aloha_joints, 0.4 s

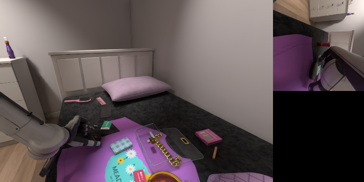R joints -43 23 126 -70 -60 -11, 326 510 30, 34 69 -64, -90 44 0, 69, tips 21 5 177, 21 128 178, 9 62 106, -14 57 94, -30 56 85. Torso joints 248. Camera 733 102 486, -33 87 -36, 94 34 -2
[-0.753, 0.403, 2.201, -1.229, -1.047, -0.186, 0.50, 0.021, 0.005, 0.177, 0.021, 0.128, 0.178, 0.009, 0.062, 0.106, -0.014, 0.057, 0.094, -0.030, 0.056, 0.085, 0.248]

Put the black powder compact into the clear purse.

[-0.752, 0.435, 2.200, -1.206, -1.050, -0.223, 0.51, 0.021, 0.005, 0.177, 0.021, 0.128, 0.179, 0.009, 0.061, 0.106, -0.015, 0.057, 0.094, -0.029, 0.055, 0.084, 0.248]
